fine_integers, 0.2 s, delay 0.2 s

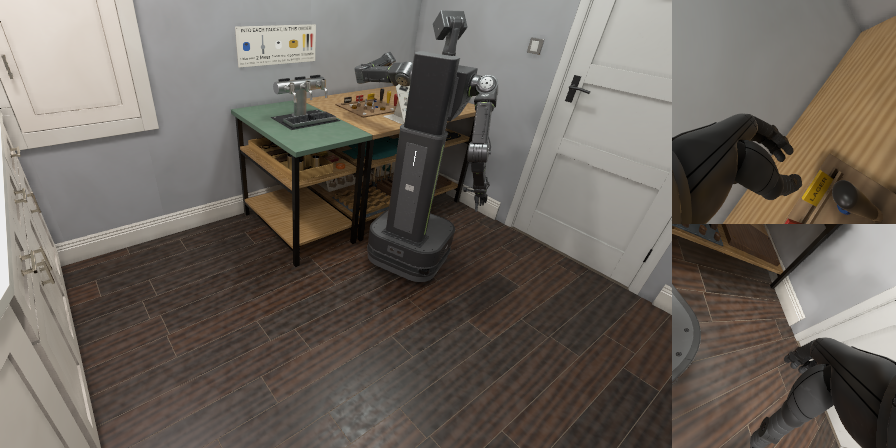R 163 -301 421, -7 -18 -98, 99 13 -10, 81, tips 13 -10 103, 18 89 104, 3 90 105, -11 90 102, -24 88 86. L 519 597 920, 11 21 -97, -63 -74 -23, 24, tips 12 -21 105, 20 -57 105, 5 -58 105, -8 -34 56, -18 -33 50. Base. Camera -1916 -645 1515, 71 44 -55, 55 -83 5
16274,-30068,42147,20103,23093,-2860,8060,1265,-1045,10327,1770,8905,10425,335,8966,10526,-1050,8997,10215,-2363,8790,8573,51918,59725,91992,-27307,9879,-450,2378,1217,-2116,10454,2009,-5741,10507,511,-5766,10526,-840,-3355,5562,-1815,-3265,5009,0,0,0

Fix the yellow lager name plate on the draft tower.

16259,-30076,42144,20104,23095,-2871,8060,1252,-1034,10329,1776,8898,10428,330,8961,10529,-1056,8989,10218,-2367,8783,8577,51343,64670,85310,-29614,6504,-251,2401,1222,-2110,10456,2033,-5768,10520,511,-5755,10510,-845,-3393,5554,-1753,-3255,4996,9,-4,-5
